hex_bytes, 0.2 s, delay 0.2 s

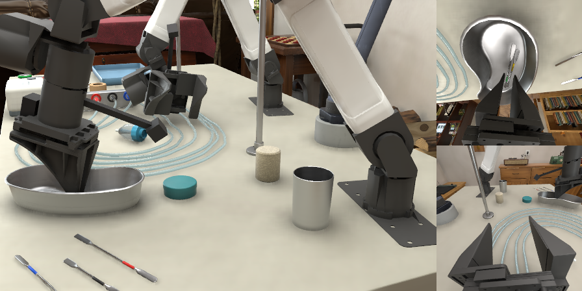R -64 202 950, 34 16 -93, -91 -18 -37, 75. L -200 275 608, -28 96 1, -12 -3 -99, 18. Camera 303, 0 33 94, 100 0 0

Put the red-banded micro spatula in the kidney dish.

80080080080080080000093B9C26BD8117909D8A89
